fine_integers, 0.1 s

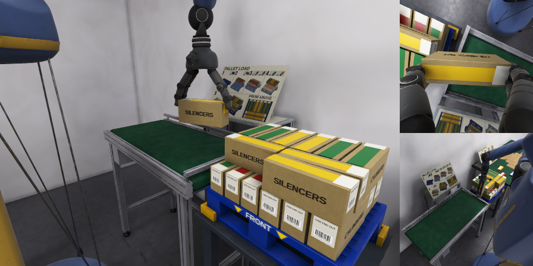R 340 -583 250, 1 0 -100, 13 99 0, 152, tips 0 -96 173, 15 96 174, -15 96 174. Base. Camera -343 -879 372, 87 39 -30, 41 -91 -2
34020,-58283,24993,1974,31275,32,15230,0,-9616,17332,1517,9613,17440,-1517,9607,17407,0,0,0

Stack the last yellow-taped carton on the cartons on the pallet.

29298,-63201,25441,3897,31143,29,15230,0,-6725,18252,1517,6826,18336,-1517,7405,18180,-1,3,0
